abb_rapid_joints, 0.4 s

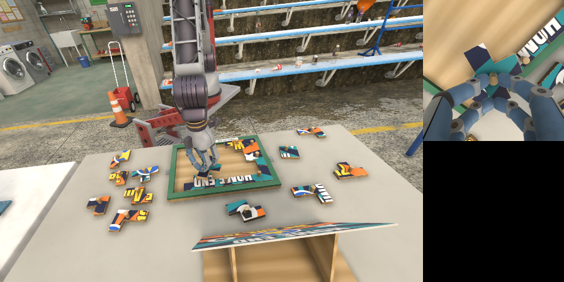R joints 56 33 111 1 37 -51, 571 -429 899, 1 1 -100, 99 -11 1, 8, tips 19 -12 146, 18 12 146, -18 6 144, -18 -5 144. Torso joints 414. Base. Camera 872 -768 1335, -48 63 -61, 83 55 -8
MoveAbsJ [56.2,32.8,110.6,1.2,36.9,-50.7], vmax, fine, tool0;
g_MoveTo 8.2;
Set_thumb [18.5,-11.8,145.9];
Set_index [18.4,12.4,146.4];
Set_middle [-18.4,6.0,144.0];
Set_ring [-18.4,-5.4,144.1];
Set_torso [414.3];
Set_base [0.0,0.0,0.0];

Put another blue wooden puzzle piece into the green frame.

MoveAbsJ [64.0,34.2,108.2,-0.1,37.9,-76.7], vmax, fine, tool0;
g_MoveTo 0.0;
Set_thumb [18.5,-1.3,141.6];
Set_index [18.4,-2.6,139.5];
Set_middle [-18.4,-3.5,139.0];
Set_ring [-18.4,4.1,139.0];
Set_base [0.0,-0.1,0.0];
